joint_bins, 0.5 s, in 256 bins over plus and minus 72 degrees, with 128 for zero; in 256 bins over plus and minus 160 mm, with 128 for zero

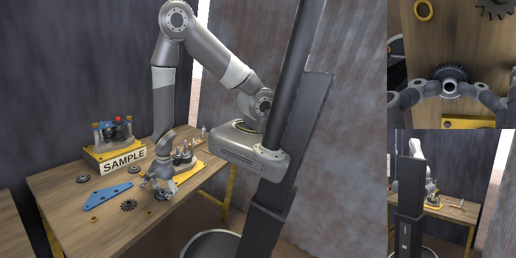R joints -47 48 -3 133 -57 -3 102, 307 239 14, 0 0 -100, 100 3 0, 20, tips 0 -26 157, 30 108 171, 0 18 160, -30 110 168. Torso joints 872. Base. Camera -159 665 589, 56 -74 -37, -77 -63 9

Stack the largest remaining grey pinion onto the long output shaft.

142 118 140 133 123 140 122 8 128 128 128 128 128 128 128 128 128 128 122 132 128 128 128 128
